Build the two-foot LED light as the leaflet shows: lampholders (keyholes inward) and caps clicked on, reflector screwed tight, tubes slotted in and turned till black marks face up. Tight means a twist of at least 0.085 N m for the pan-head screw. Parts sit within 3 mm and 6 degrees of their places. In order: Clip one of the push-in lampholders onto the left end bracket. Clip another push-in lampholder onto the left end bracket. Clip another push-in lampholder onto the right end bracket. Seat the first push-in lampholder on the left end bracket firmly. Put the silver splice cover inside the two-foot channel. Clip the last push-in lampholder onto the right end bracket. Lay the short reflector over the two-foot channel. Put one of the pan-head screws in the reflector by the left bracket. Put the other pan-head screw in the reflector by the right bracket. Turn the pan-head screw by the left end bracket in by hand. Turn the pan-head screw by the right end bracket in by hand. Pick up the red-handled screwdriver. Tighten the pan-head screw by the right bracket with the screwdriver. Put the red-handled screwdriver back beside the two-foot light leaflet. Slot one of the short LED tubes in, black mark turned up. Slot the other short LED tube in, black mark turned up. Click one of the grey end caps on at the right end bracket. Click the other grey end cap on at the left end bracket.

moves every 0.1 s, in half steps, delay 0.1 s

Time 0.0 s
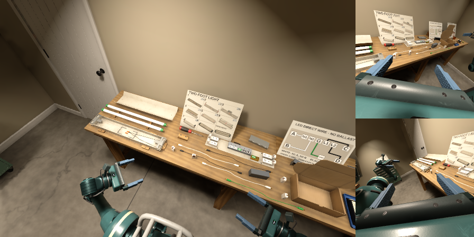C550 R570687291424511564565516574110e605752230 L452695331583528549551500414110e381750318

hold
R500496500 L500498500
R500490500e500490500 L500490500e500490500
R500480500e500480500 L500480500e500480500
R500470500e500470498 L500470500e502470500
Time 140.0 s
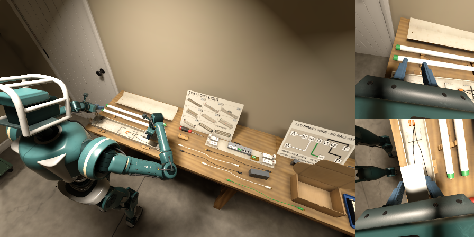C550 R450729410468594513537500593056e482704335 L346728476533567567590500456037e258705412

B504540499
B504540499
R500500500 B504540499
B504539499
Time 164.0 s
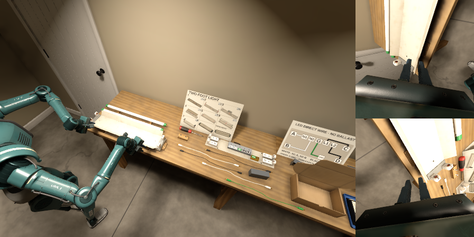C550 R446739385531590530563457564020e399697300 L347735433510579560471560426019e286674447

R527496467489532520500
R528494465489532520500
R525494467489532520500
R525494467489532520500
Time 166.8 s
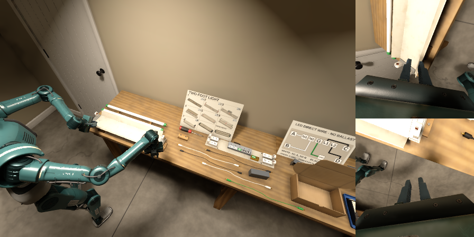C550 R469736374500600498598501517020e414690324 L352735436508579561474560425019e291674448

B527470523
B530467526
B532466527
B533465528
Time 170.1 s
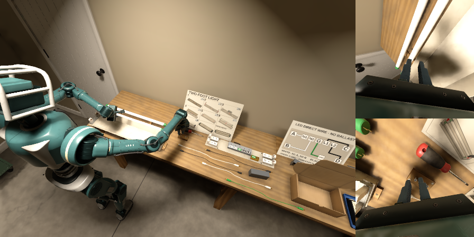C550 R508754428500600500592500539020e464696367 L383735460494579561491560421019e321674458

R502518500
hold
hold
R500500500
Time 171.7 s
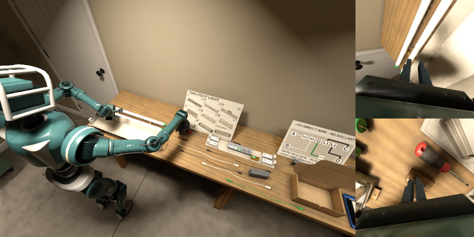C550 R508750428500600500592500539008e466694365 L376735463496579561500561421019e310674461

R419428514500494500500e505506478 L408496544501474472500
R405442518500494500500e499512488 L406496544501474470500
R395466519498492502500 L408494542503476470500
R389484521498490502500e498504498 L408494544503476472500
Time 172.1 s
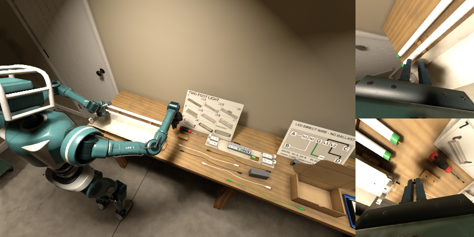C550 R490735431501600501590499544008e466696361 L357734472503579562527559424019e284674463

R387500521500492502500e502496500 L408496544501474472500
R387504521500492502500e498500508 L406496544501474472500
R385506521500492502500e495500518 L408496542501476472500
R383508523500490500500e491502526 L408494544501476472500
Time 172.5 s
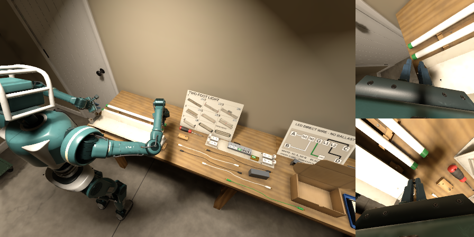C550 R467735436500600500587500549008e466695363 L337732481508577564552552432019e258673455

R387508521500492500500e489500532 L408494544501476472500
R387508521500492502500e484504539 L408494544503474470500
R387506521500492502500e484498543 L408494544503474470500
R389506521500490500500e476504551 L408494544501476472500
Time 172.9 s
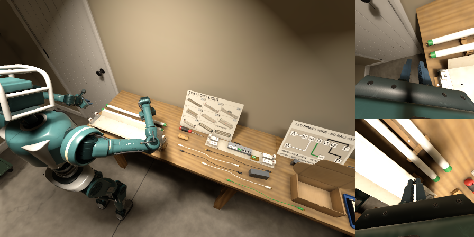C550 R442736440500600500584500555008e463696371 L317731491512573567573539444019e237670441

R389506523500490500500e472502555 L406494544501476472500
R387508521500492500500e465502559 L406496544501476472500
R387506521500492500500e457504560 L408494544503476472500
R389506521500492502500e455500562 L410494544503476472500
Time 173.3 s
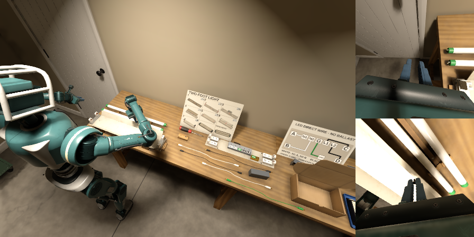C550 R418738445501600500580499560008e455696383 L297730500515570570588522459019e226667426

R391506521500492502500e453494562 L412494542501476472500
R387506521500492500500e441498563 L414494540501478474500
R389504521502492500500 L435496531501484480500
R389506521502490500500 L455498522501488486500
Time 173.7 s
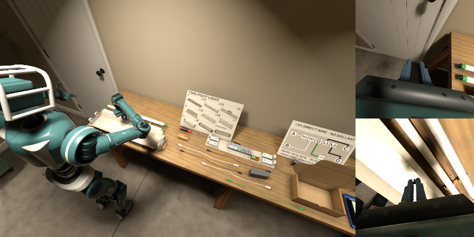C550 R394739449501600499576500565008e443696397 L279729509517566573596504474019e221664418

R389506521500490502500 L477498511
R389506521500492500500 L494500504502498498500
R387506521502492500500 L498500500
R389506521502492500500
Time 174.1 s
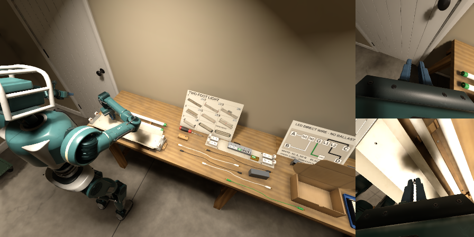C550 R370740454501600499572500570008e425696408 L274728511517565574598500478019e221664417

R393510521500492502500
R403518520500492502500
R427524513502494500500
R454528508502496500500
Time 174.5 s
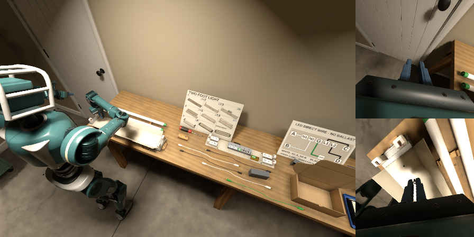C550 R348743458500600499568500574008e407695413 L274728511517565575598500478019e221664417

R480518503
R494506502 L502500500
hold
hold
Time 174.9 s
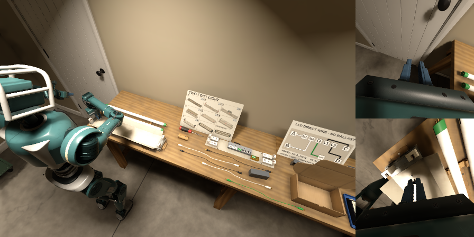C550 R344746459500600500567500574008e404695413 L274728511517564575598500478019e221664417

R492510498
R486518497
R488514497e486512495
hold
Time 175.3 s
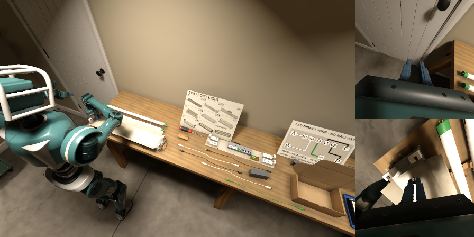C550 R342749459500600500567500575008e402697413 L274728511517564575598500478019e221664417

R500500500
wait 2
R500502500
R500504500
R500508500
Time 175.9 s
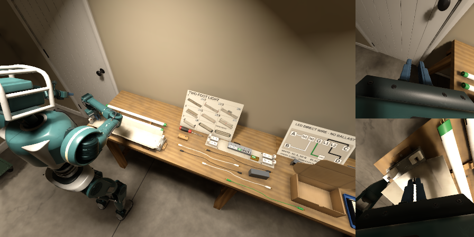C550 R342749459500600500567500574008e402697413 L274728511517564575598500478019e221664417

R500510500
R500512500
R500512500
R500512500
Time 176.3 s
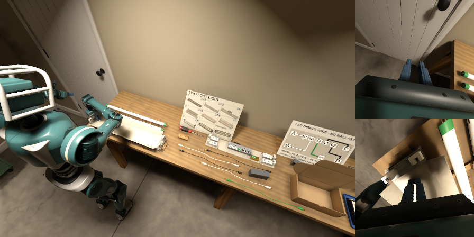C550 R342751459500600500567500574008e401698412 L274728511517564575598500478019e221664417

R500512500
hold
hold
hold
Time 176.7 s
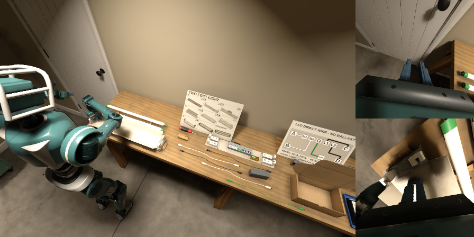C550 R342752459500600500567500574008e401698412 L274728511517564575598500478019e221664417

R500504500500500500510
R500504500500500500507
hold
hold
R500484500
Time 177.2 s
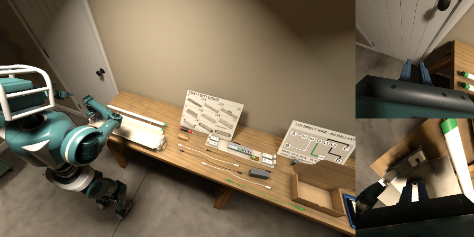C550 R342753459500600500567500574015e401698412 L274728511517565575598500478019e221664417

R502460500
R522444497500502500505
R550442490500504500500
R581454486500506500500
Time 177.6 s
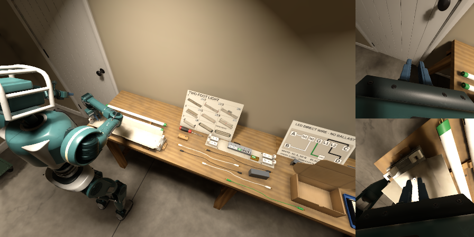C550 R345744458500600500567500574020e408695413 L274728511517564575598500478019e221664417

R599478482500506500500
R611496479498508500500e596514466
R613502477498508500500e594514458
R611502477500508500500e590508454
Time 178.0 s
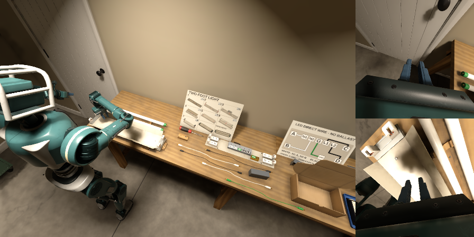C550 R366740454500600500571500570020e428697406 L274728511517565575598500478019e221664417

R609500477500508500500e584502450
R609500477498508500500
R611500479498508500500
R611502479498508500500
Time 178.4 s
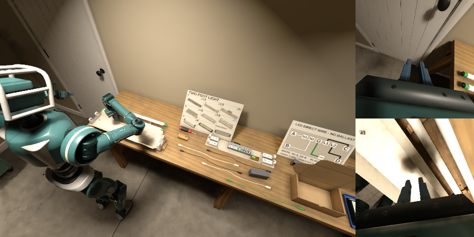C550 R390740449500600501575500566020e445697395 L274728511517564575598500478019e221664417

R609500479498508500500
R611500479500508500500
R611500479500508500500
R611500477500508500500
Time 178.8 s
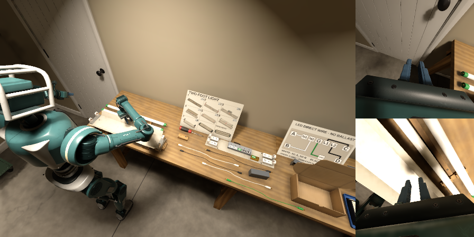C550 R414740445499600500579500561020e458694381 L274728511517564575598500478019e221664417

R611500479500508498500
R611500479500508498500
R611500479500508500500
R613500477500508500500
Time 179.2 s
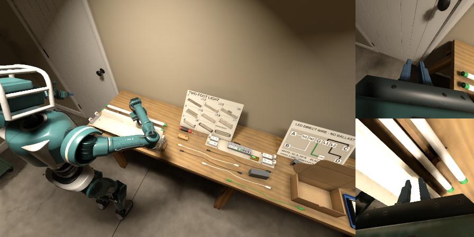C550 R437740440500600501582500557020e467689368 L274728511517564575598500478019e221664417

R611500477498508500500
R609500479498508500500
R609500479500508500500
R611500479502508500500
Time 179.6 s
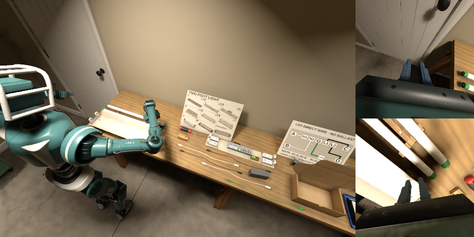C550 R461740435499600500586501552020e471685359 L274728511517564575598500478019e221664417

R611500477500508500500
R609500479500508500500
R611500479500508498500
R609502479500508498500
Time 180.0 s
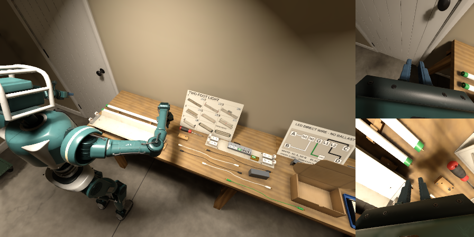C550 R485740430499600500588501547020e472683356 L274728511517564575598500478019e221664417

R609504479500508498500
R603518480500508500500
R595536482500506500500
R577544485500504498500
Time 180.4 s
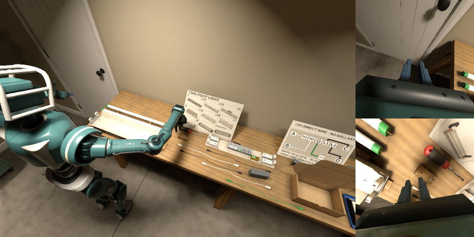C550 R508743426499600500591501541020e471683362 L274728511517564575598500478019e221664417

R552540490500504498500
R530528495
hold
hold
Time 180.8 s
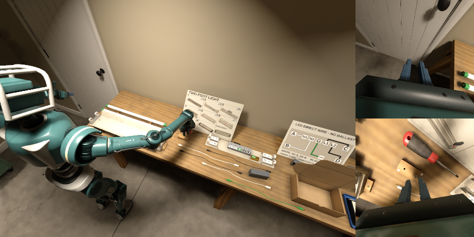C550 R518750424499600500592501539020e469684368 L274728511517565575598500478019e221664417

R500500502500500498500
R500502500
hold
hold
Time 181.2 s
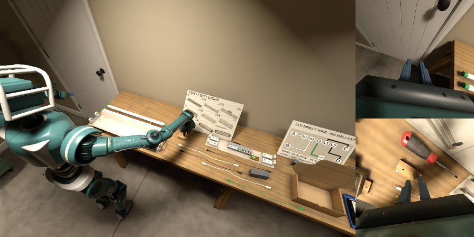C550 R518750424500600500592500539020e469684368 L274728511517564575598500478019e221664417

hold
R500518502
R500536502
R498538502
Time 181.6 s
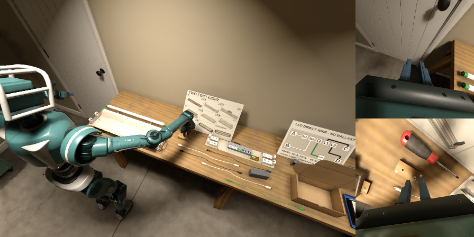C550 R518754424500600500592500539020e468685370 L274728511517564575598500478019e221664417

R500528500
R500516500
hold
hold
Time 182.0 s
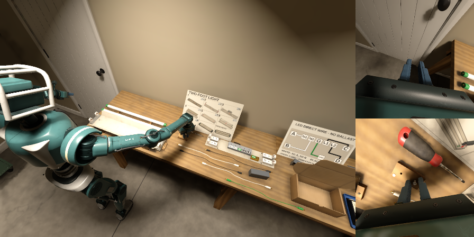C550 R517758424500600500592500539020e466687371 L274728511517564575598500478019e221664417

R500500500500500500480
hold
hold
hold
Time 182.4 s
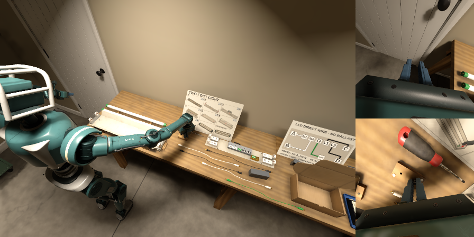C550 R518758424500600500592500539008e466687371 L274728511517564575598500478019e221664417

hold
hold
R498472500 L515484489494504504500
R494448500500504500500 L533472475488508505500
R472446493500516500500 L556484460484514509500
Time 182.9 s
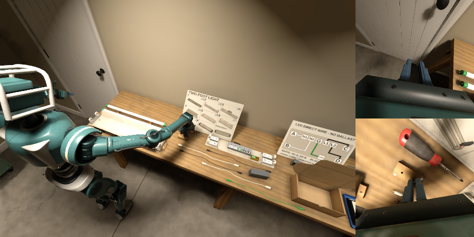C550 R517753424500600500592500538008e468685368 L278725508517568571597501475019e221664417

R447460486500526500500 L570510449477516513500
R431470483500534502500 L583522442473518515500
R423474483500538502500 L587524438471520517500
R421474481500538502500 L587524436471522517500
